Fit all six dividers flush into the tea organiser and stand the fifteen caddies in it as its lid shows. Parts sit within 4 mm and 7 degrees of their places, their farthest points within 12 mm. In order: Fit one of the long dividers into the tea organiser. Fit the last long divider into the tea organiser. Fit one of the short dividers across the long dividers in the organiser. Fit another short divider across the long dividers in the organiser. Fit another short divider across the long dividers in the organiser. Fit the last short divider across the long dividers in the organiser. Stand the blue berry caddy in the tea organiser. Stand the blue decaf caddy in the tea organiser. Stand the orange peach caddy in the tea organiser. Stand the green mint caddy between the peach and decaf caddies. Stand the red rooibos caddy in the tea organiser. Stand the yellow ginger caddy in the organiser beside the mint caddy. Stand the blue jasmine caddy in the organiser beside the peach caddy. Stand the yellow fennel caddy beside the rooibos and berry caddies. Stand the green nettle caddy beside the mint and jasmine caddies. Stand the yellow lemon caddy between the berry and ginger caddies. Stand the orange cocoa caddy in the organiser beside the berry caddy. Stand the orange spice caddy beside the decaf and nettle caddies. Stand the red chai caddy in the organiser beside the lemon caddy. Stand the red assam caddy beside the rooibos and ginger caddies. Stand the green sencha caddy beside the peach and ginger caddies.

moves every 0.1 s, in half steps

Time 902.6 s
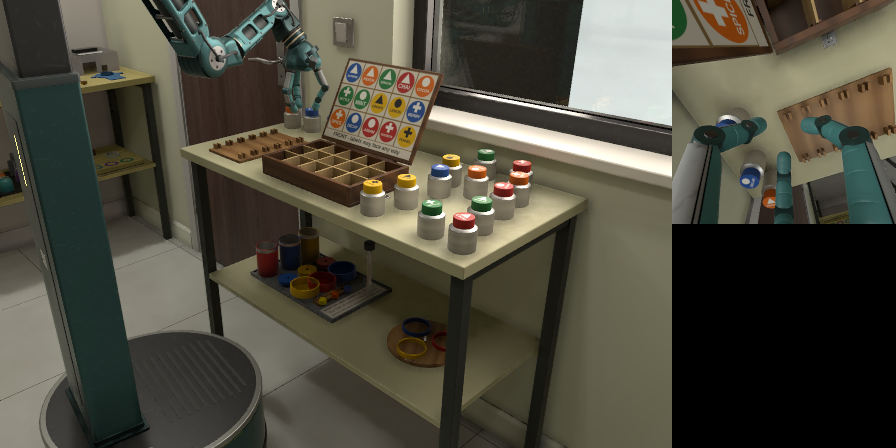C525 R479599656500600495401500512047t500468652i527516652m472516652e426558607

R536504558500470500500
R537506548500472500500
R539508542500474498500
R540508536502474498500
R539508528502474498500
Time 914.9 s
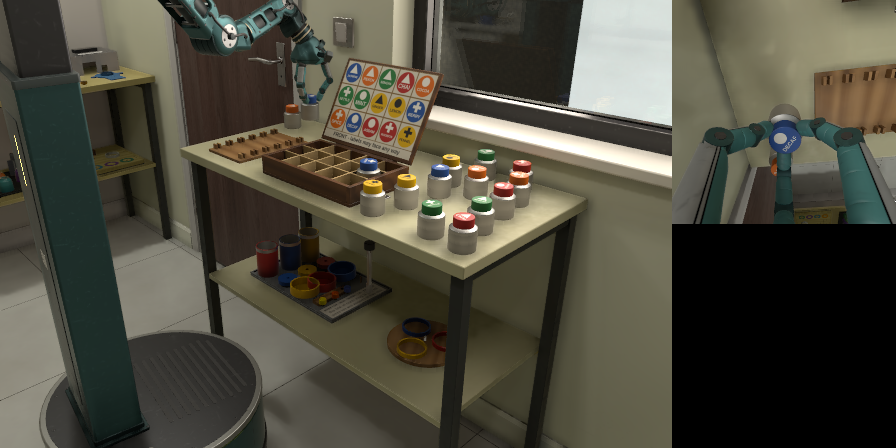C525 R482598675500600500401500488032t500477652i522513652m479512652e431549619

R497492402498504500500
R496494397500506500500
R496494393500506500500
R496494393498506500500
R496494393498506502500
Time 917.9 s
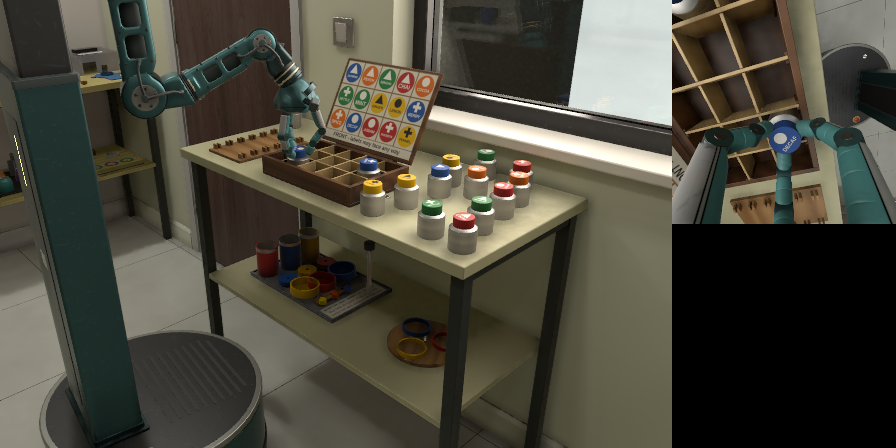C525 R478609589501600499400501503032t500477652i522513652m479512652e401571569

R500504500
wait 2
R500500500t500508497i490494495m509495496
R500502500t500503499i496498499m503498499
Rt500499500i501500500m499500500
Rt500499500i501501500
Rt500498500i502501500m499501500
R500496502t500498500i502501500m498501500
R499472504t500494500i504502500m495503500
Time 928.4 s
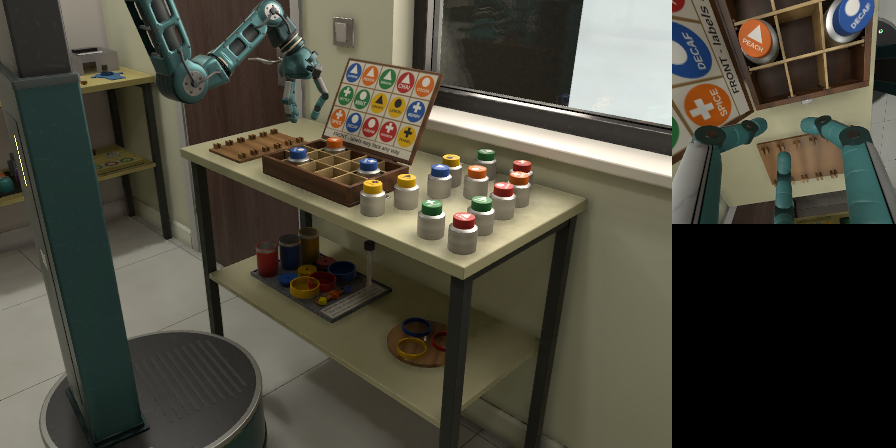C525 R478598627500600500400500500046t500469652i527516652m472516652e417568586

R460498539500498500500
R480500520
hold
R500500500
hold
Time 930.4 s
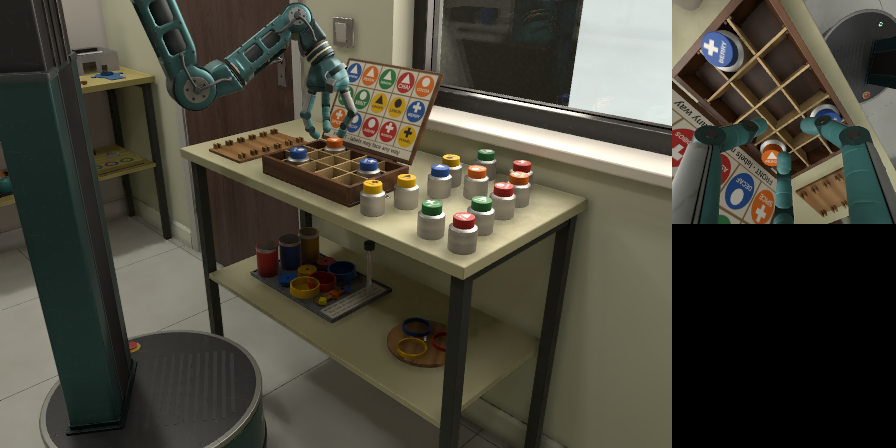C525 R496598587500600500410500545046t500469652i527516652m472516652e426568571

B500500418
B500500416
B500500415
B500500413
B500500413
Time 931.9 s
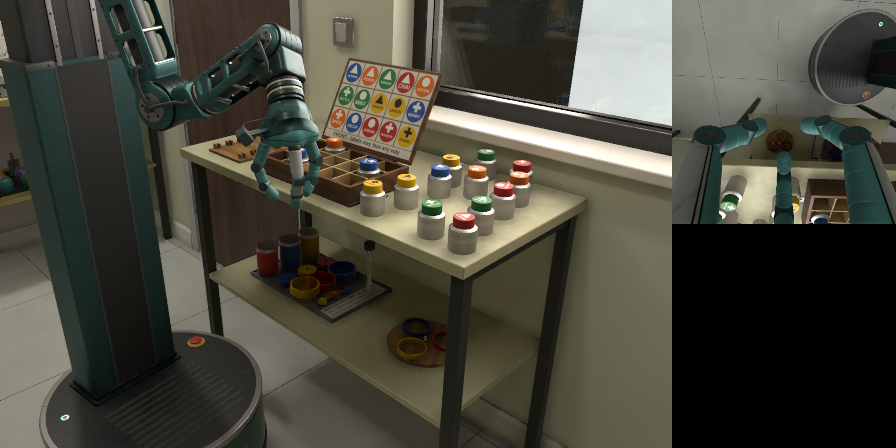C525 R480598493500600500475500597046t500469652i527516652m472516652e422568536

B500500456
B500500463
B500500471
B500500478
B500500485
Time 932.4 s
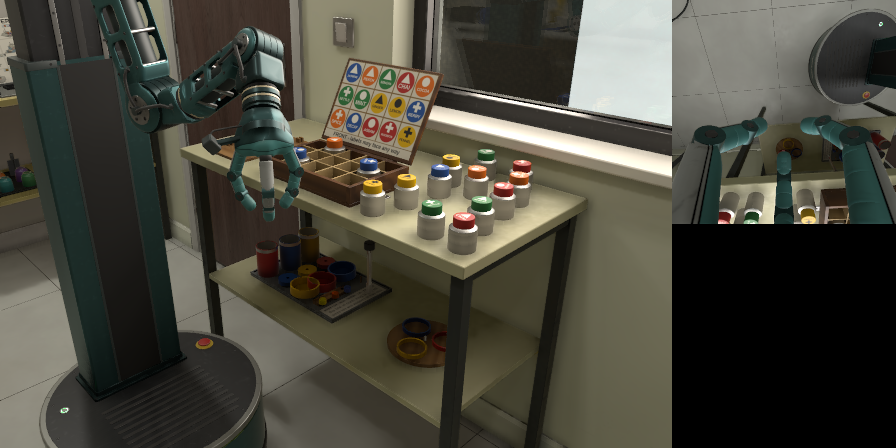C525 R472598483500600500486500599046t500469652i527516652m472516652e419568531

R501498503 B500500492
B503500498
R502500501 B511500500
B523500500
B535500500
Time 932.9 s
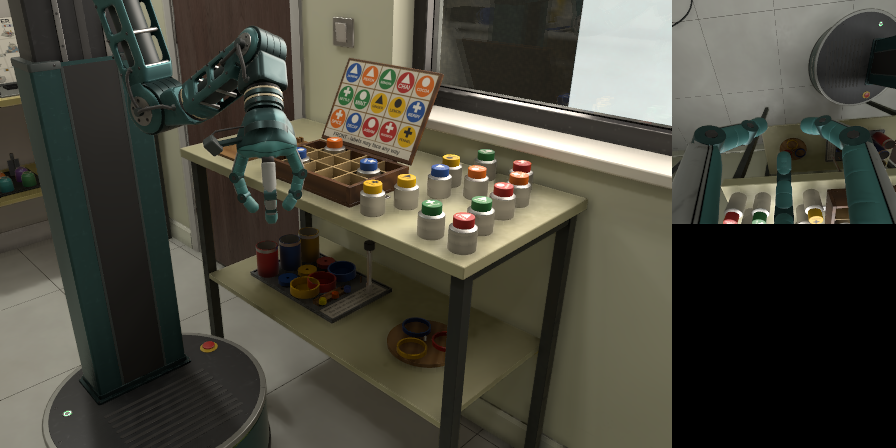C525 R474597480500600500487500599046t500469652i527516652m472516652e421568528

B545500501
B553500501
B560500500
B565500500
B567500500
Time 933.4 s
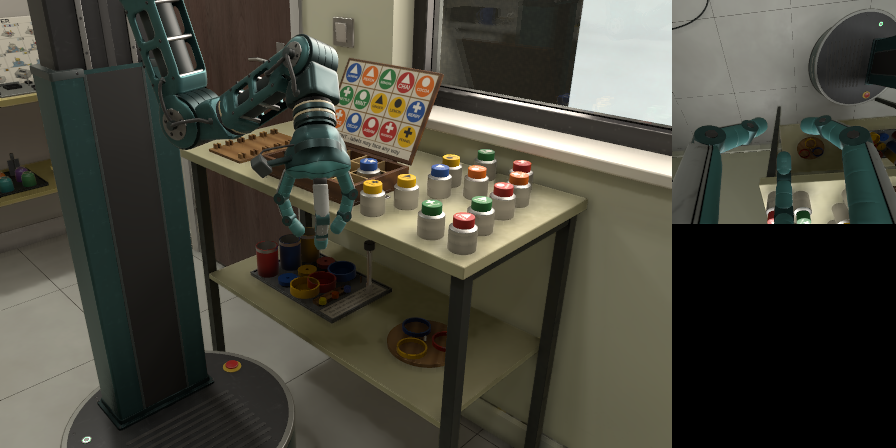C525 R494597458500600500487500599046t500469652i527516652m472516652e441568506

B567500500
B566500500
B561500500
B555500500
B547500500
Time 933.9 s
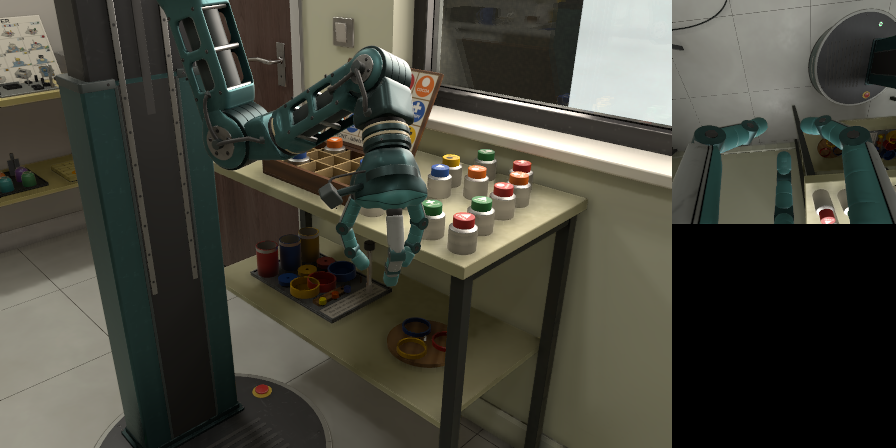C525 R517598432500600500487500599046t500469652i527516652m472516652e463568481

B538500500
B528500500
B516500500
B506500501
B500500508
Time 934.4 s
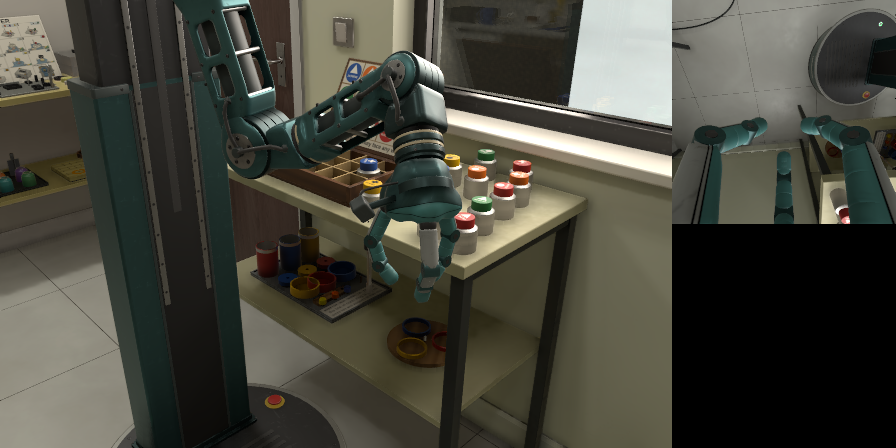C525 R526598423500600500487500599046t500469652i527516652m472516652e472568472

B499500518
B499500530
B500500541
B500500551
R501500503 B500500559
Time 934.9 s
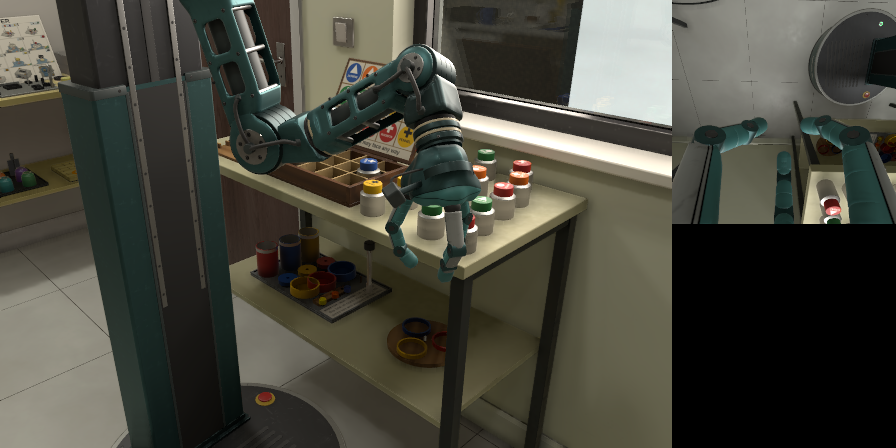C525 R533598434500600500475500597046t500469652i527516652m472516652e475568476

B500500565
B500500572
B500500576
B500500579
R502500501 B500500581
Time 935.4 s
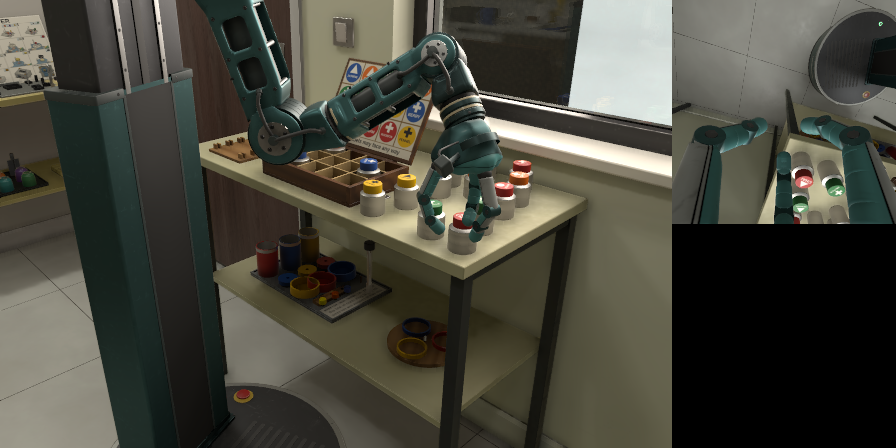C525 R547598462500600500450500587046t500469652i527516652m472516652e479568486

B500500581
B500500580
B500500577
B500500571
B500500565
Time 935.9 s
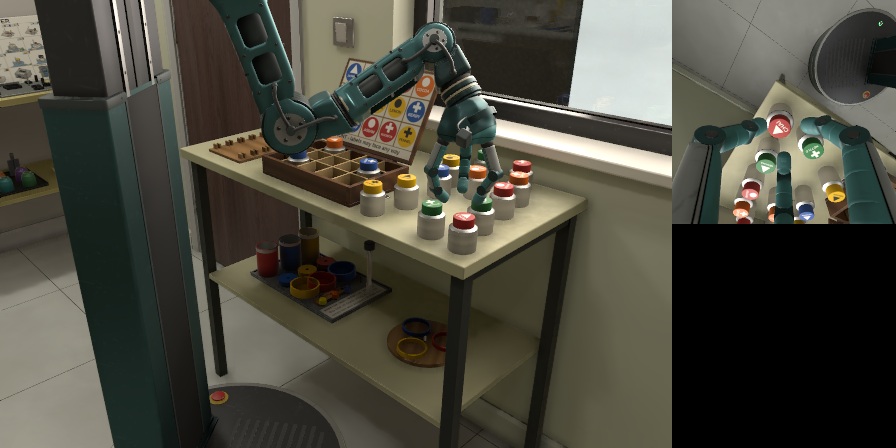C525 R553598497500600500426500567046t500469652i527516652m472516652e481568499

R501500497 B500500557
B500500549
B500500540
B500500529
R499500498 B500500518
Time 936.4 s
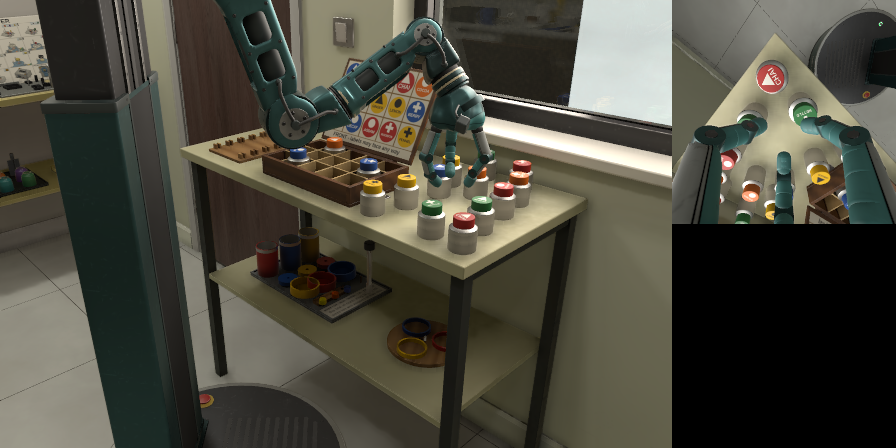C525 R552598514500600500417500555046t500469652i527516652m472516652e481568506

B500500508
R501500497
hold
hold
hold
E502500
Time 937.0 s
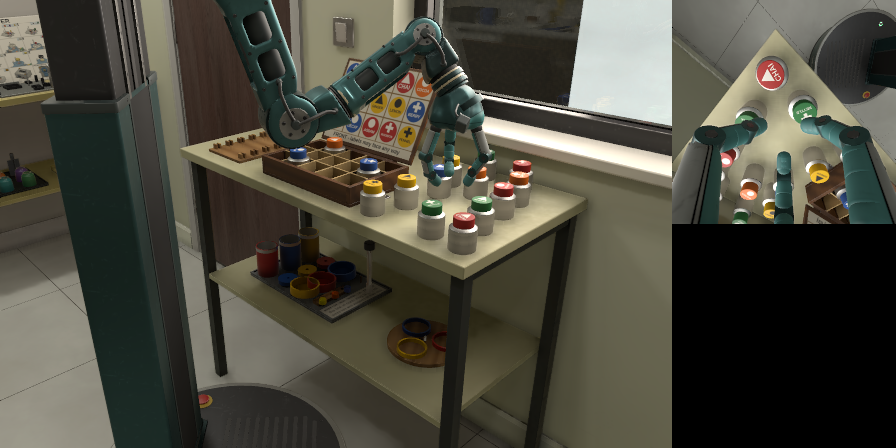C525 R552598515500600500416500555046t500469652i527516652m472516652e481568506

E517499
E545497
E579495
E610493
E630491
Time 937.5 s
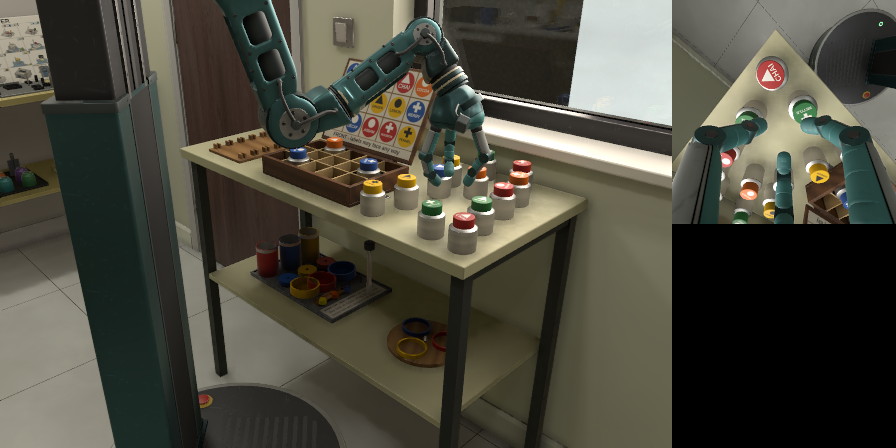C525 R552598515500600500416500555046t500469652i527516652m472516652e481568506

E637491
E627491
E604493
E568495
hold
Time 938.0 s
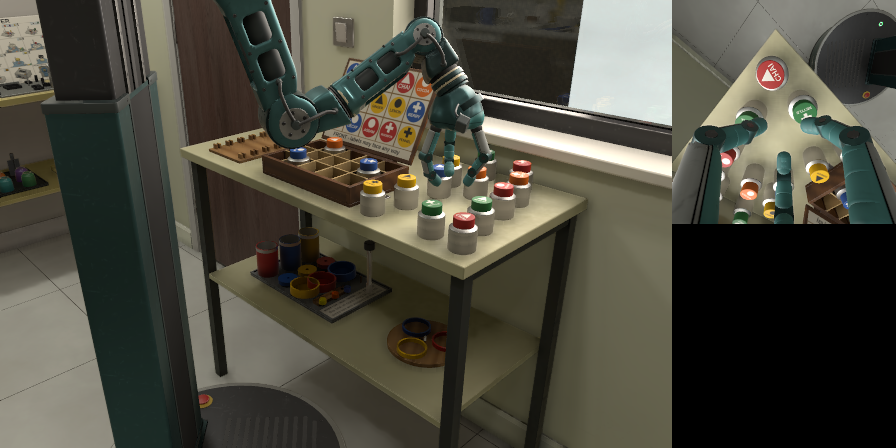C525 R552598515500600500416500555046t500469652i527516652m472516652e481568506

hold
hold
hold
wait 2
R510502525501496498500t500498500i502501500m499501500
R523504554503494495500t500495500i504502500m496502500
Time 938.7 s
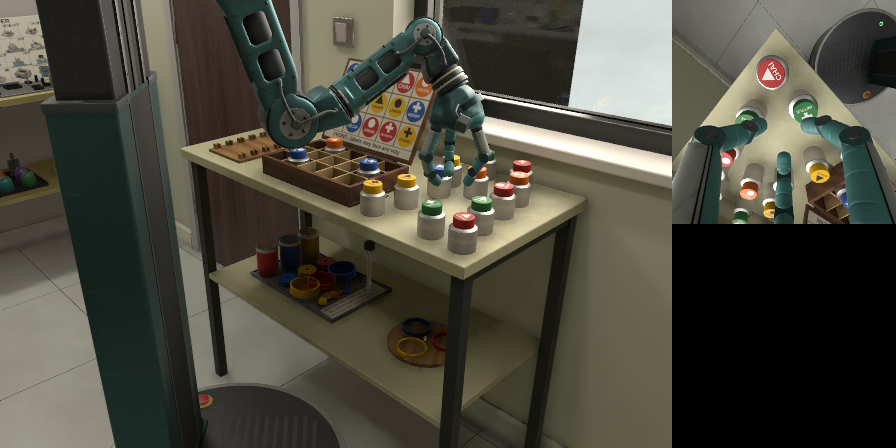C525 R552598515500600500416500555046t500469652i527516652m472516652e481568507

R532506578504490493500
R537510590505490491500
R540510597506488490500
R541508595506488490500
R541508595506488490500
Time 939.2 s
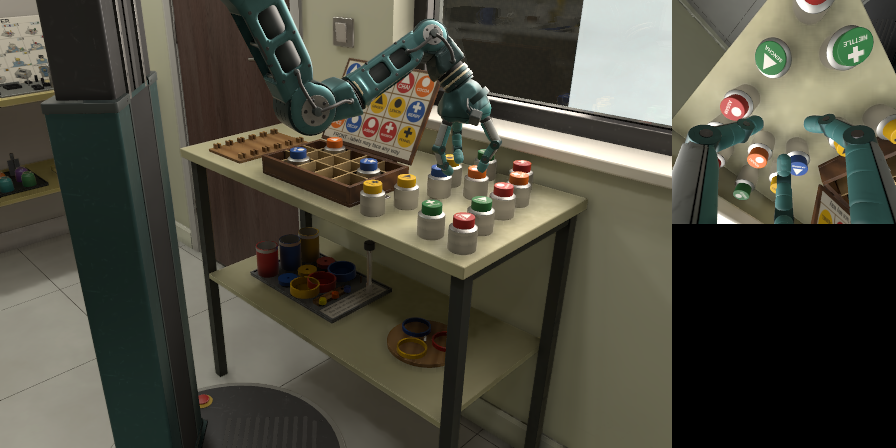C525 R563600540508600505411505546055t500464652i531518652m469518652e488564515

R541508595508490491500
R538508596508490491500
R538508596508488491500
R539508594508488491500
R540508592508490491500
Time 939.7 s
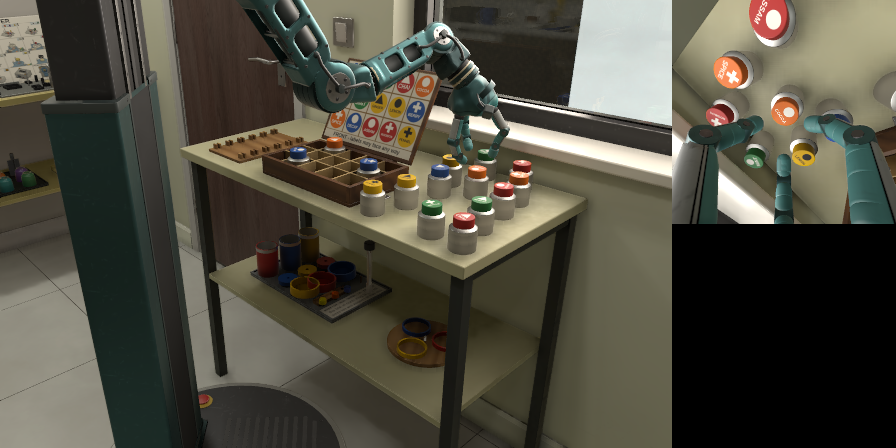C525 R573602563514598511408509537055t500464652i531518652m469518652e496557527

R537508586507490492500
R531510575507490492500
R525512555
R515514537503496495500
R507510519
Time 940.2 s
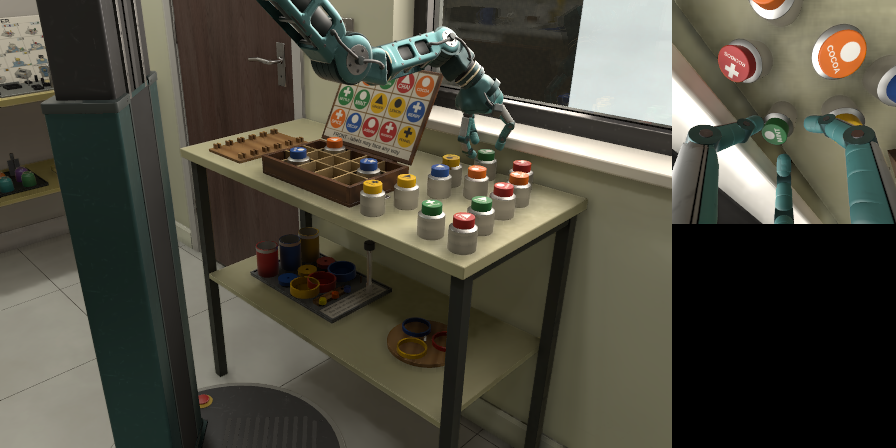C525 R581606583518597517406513531055t500464652i531518652m469518652e503548537

hold
hold
hold
hold
R501504498
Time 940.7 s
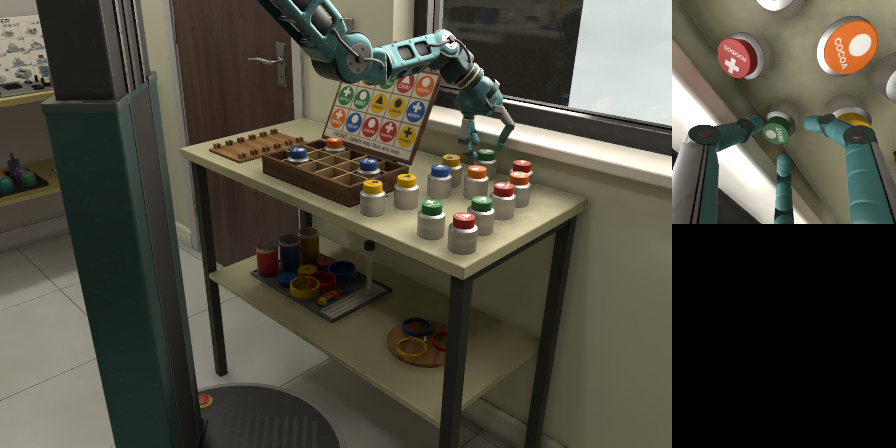C525 R582606584519597517406513530055t500464652i531518652m469518652e503548537

R503510499
R504518500502500501500
R503524502
R502524501
R500516500
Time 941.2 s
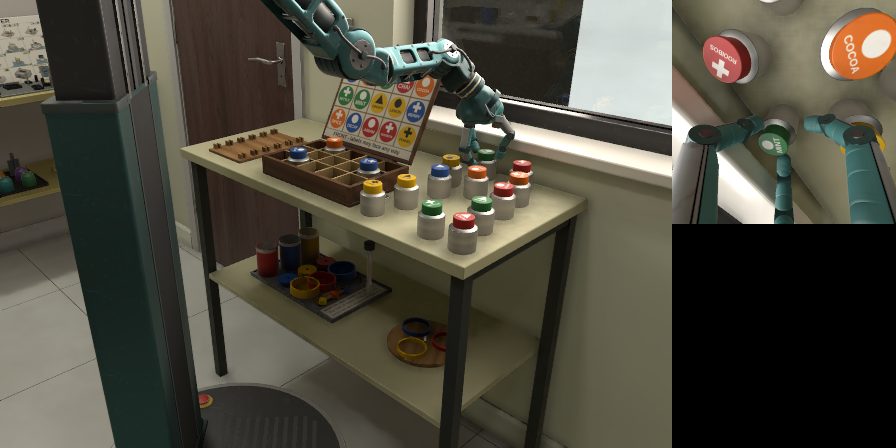C525 R582611584519597518406513530055t500464652i531518652m469518652e505546538

R500508500
hold
hold
Rt500509500i494497500m508495500
hold
Rm508495500
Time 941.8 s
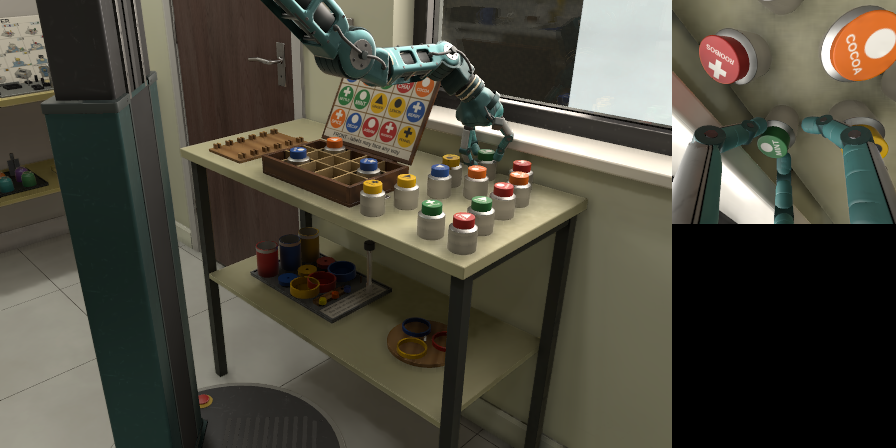C525 R582612584519597518406513530044t500470652i527516652m474515652e505546538

Rm506497500
Rt500504500m509495499
Rt500506500m509495499
Rt500508499m510494498
Rt500510497m512493496
Rt500511496m512493495
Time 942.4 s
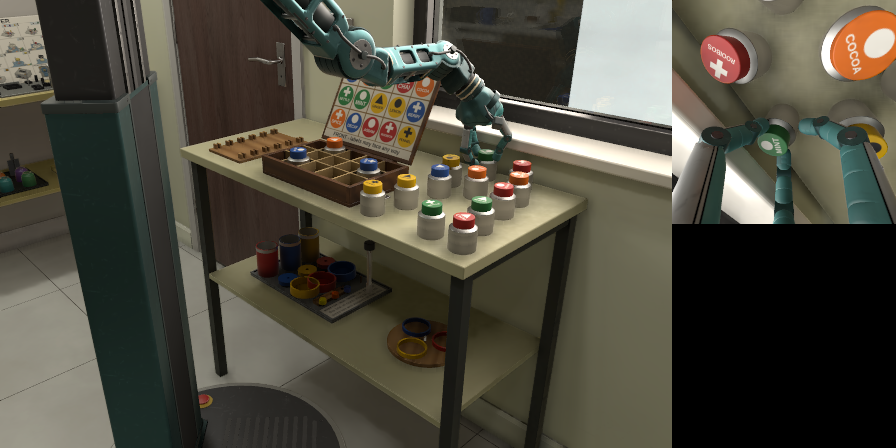C525 R582612584519596518406513530040t500471654i525515652m476514654e505546538

Rt500512494m511494495
hold
hold
R497498498
R494496494
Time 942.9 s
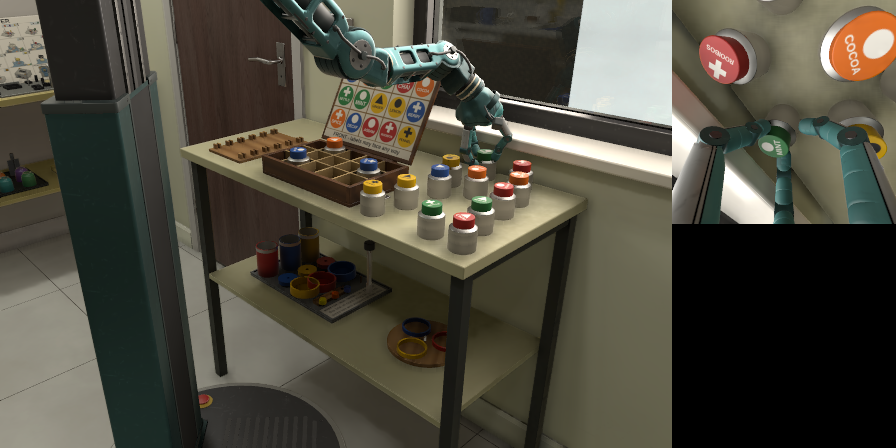C525 R582612584519597518406513530040t500473652i525515652m475514654e504547537

R490494489
R488488486
R488470477498492499500
R492450467496482500500
R488440455496472500500
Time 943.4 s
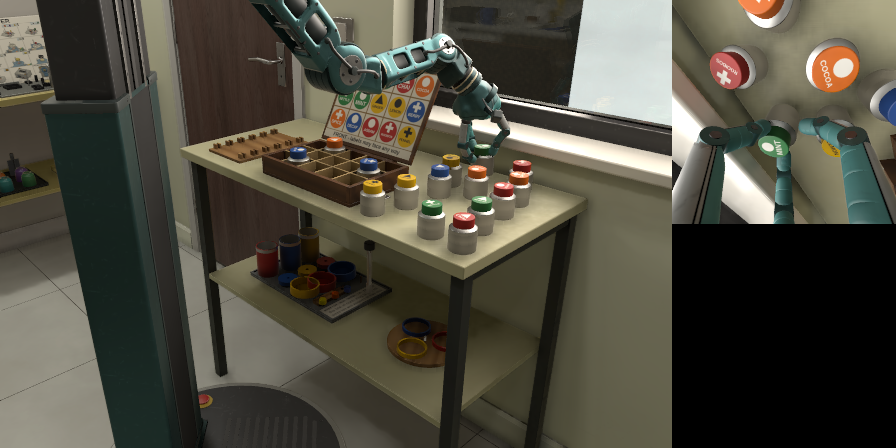C525 R579606579518597518404513524040t500473652i525515652m475515654e500553532

R481440451498466499500
R471446452498462499500
R465450458498460499500
R453460466498460499500
R439470473500460500500
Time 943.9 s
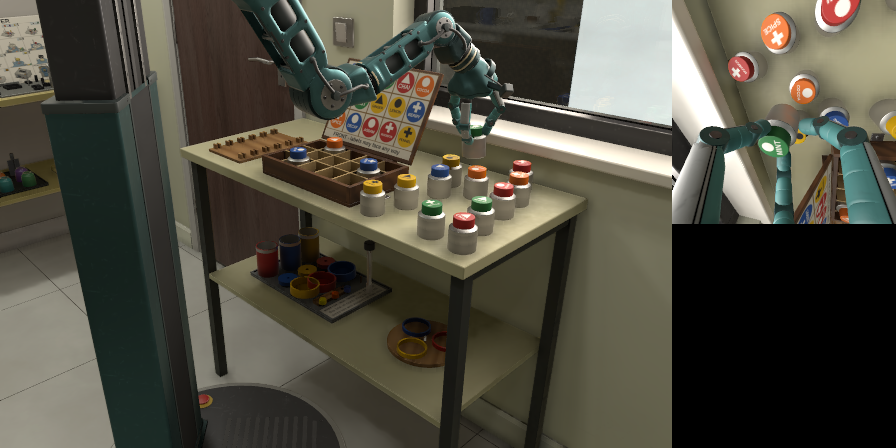C525 R571592568512597521402515491040t500473652i525515652m475515654e493561521

R425482480499460502500
R416490489499462502500
R405496498500462504500
R396500509500464504500
R391502521501468503500
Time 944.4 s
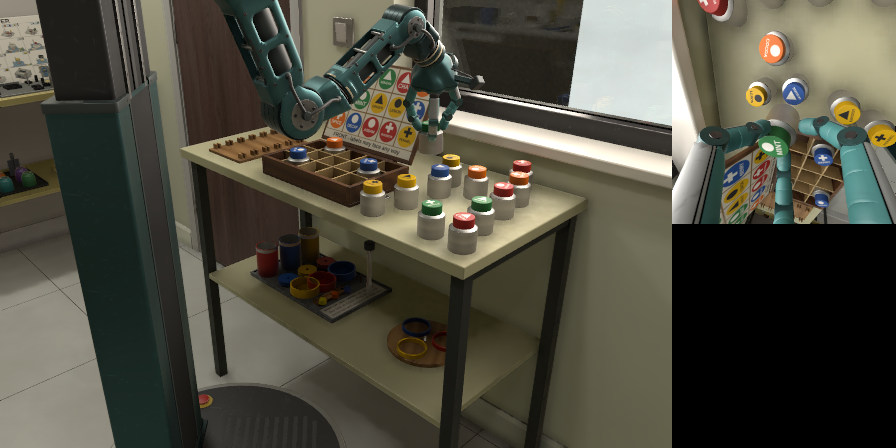C525 R547589566503597524411513457040t500474652i525515652m475515654e480567513

R393502533501472503500
R397500543501476503500
R398500548501478503500
R402500553501482503500
R405500557502484504500
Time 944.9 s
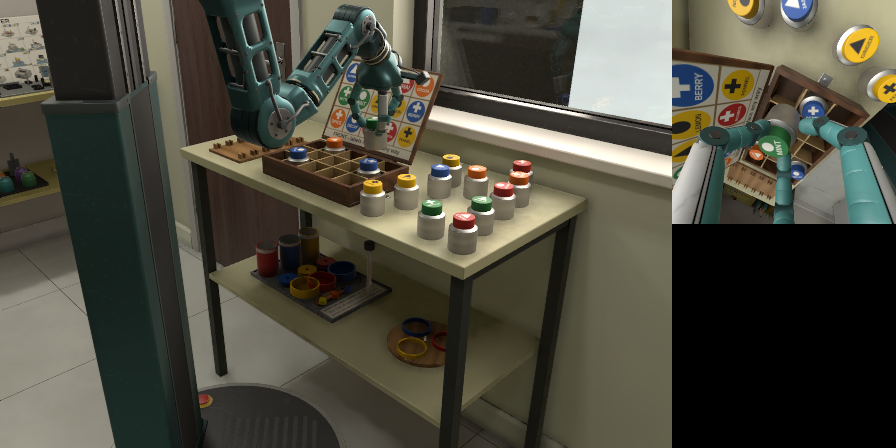C525 R522590575497597524421513440040t500474652i525515652m475515654e469570510

R404502558503484502500
R406504558502484501500
R409512557502486501500
R417520552502488501500
R438528537502490501500
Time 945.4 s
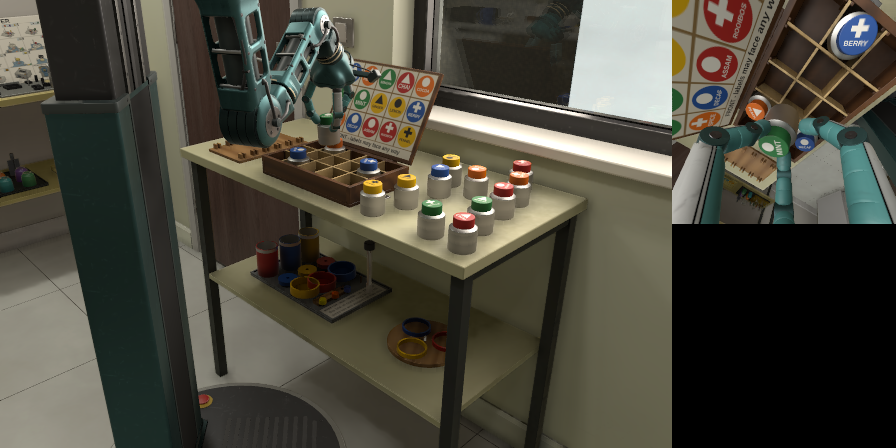C525 R495592592493597524431513429040t500474652i525515652m475515654e464570512

R466530521502494501500
R486520508
hold
hold
hold
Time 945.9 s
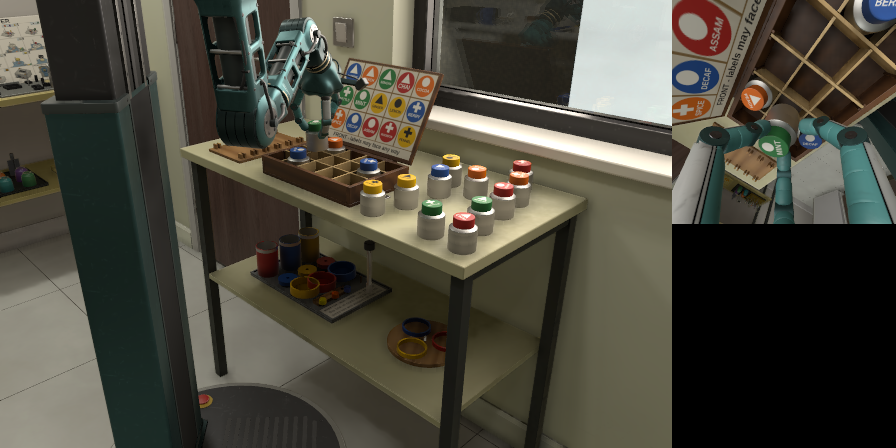C525 R490597595492597525432513427040t500474652i525515652m475515654e462570511

hold
R501512503501500503500
R502524504
R501522503499500502500
R500514500
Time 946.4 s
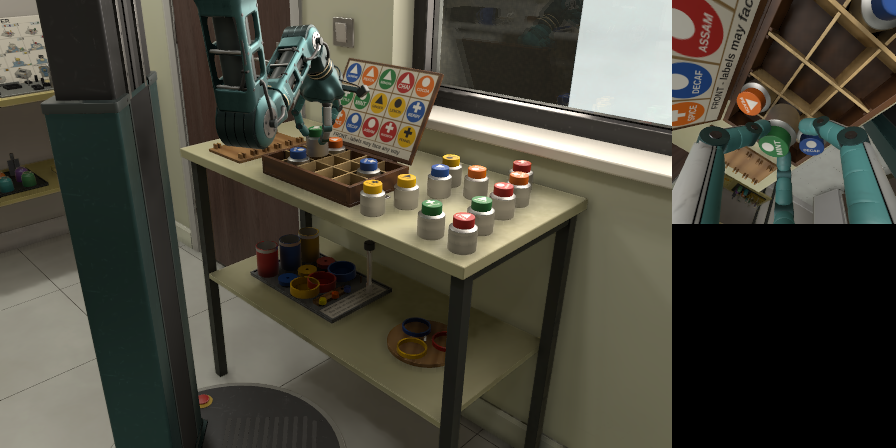C525 R490600595491597524432512427040t500474652i525515652m475515654e462570510

R500510500
R500510500
R500506500
hold
hold
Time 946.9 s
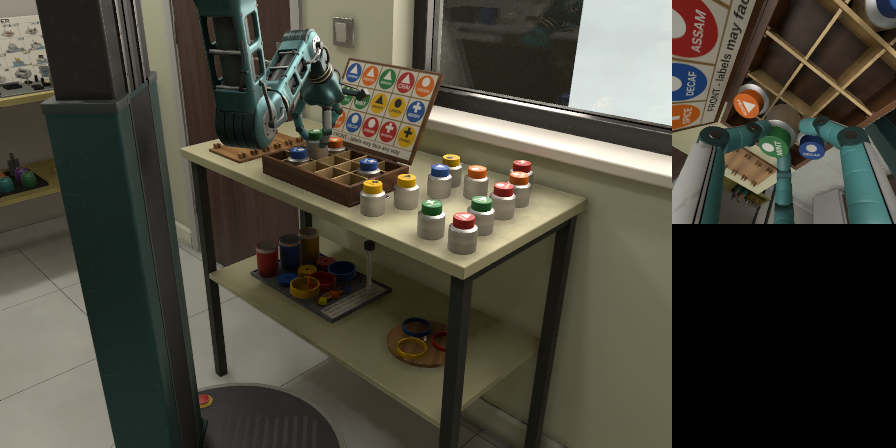C525 R490602595491597524432512427040t500474651i525515652m474515654e462570510

R500500500
hold
hold
R500508500
R500516500
R500524500
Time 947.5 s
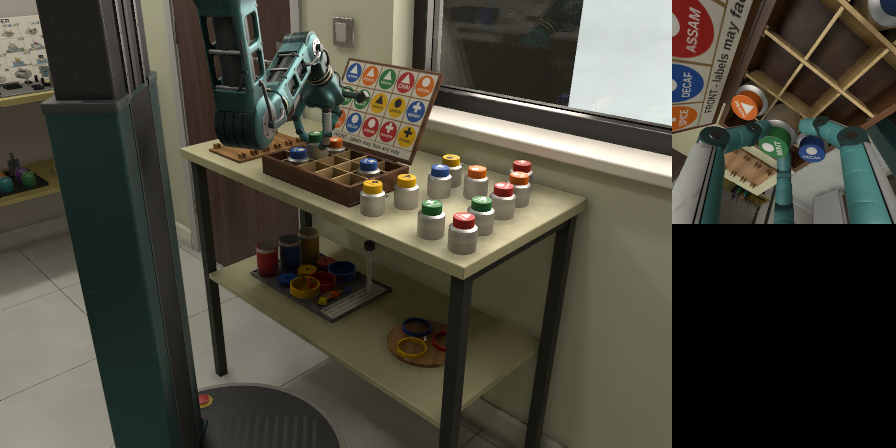C525 R490604595491597524432512427040t500474651i525515652m474515654e462570509

R501526498
R500524500
R500520500
R500512500
hold
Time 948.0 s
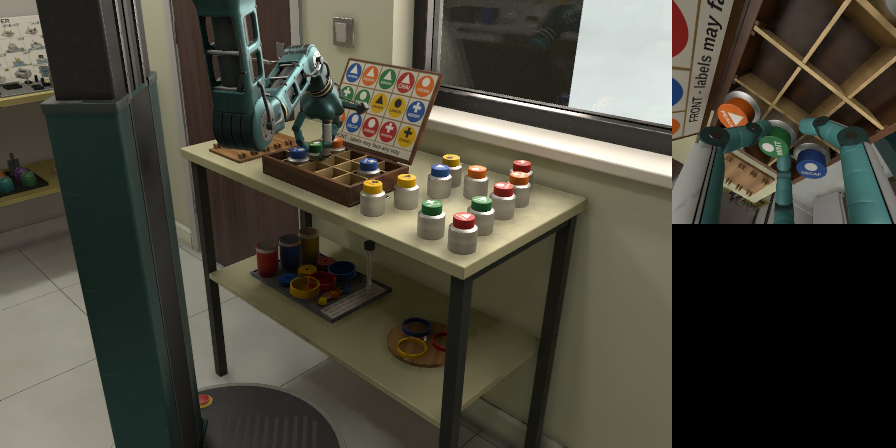C525 R490610595491597524432512427040t500474651i525515652m474515654e462571508

hold
R500502500t500499501m503498499
Rm501499500
Rt500500499m499500500
Rt500501499i501501500m499501500
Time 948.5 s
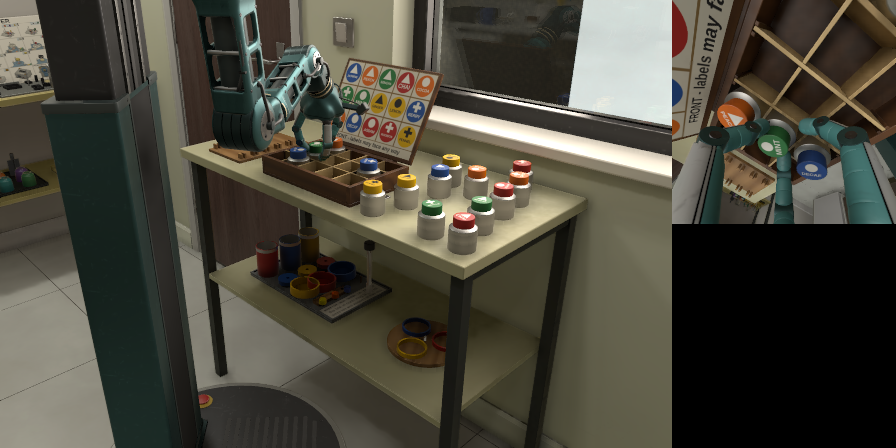C525 R490610595491597524432512427042t500472653i525515652m474515654e462571508

Rt500500499i502501500m498501500
R501496498t500498500i503502500m498501500
R508474495500502500500t500494500i506503500m494503499
R518452490500506500500t500493500m495503499
R537450478500516500500i503502500m497502498
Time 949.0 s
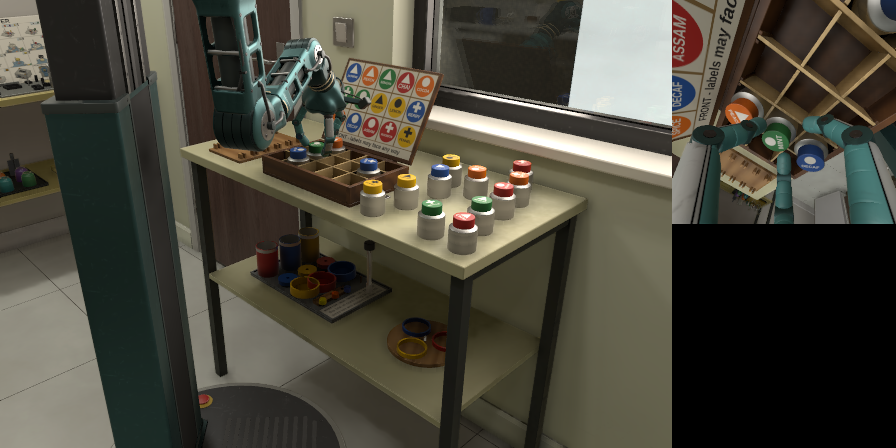C525 R492605594491596525431512429053t500467652i530517652m468518653e462570509

R556466466500524500500m500500499
R572484455500530500500
R582496449500534500500t500500501
R586500447498536499500
R590500445498538499500
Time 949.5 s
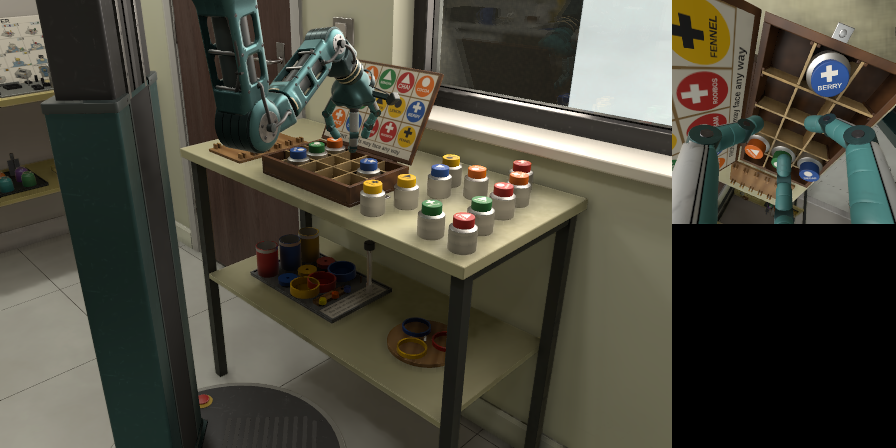C525 R511600583498596526414512450056t500464652i531518652m468518652e463571507

R592502446498538499500
R592502448498538499500
R597500456499536497500
R601500465499536497500
R605500477498534499500
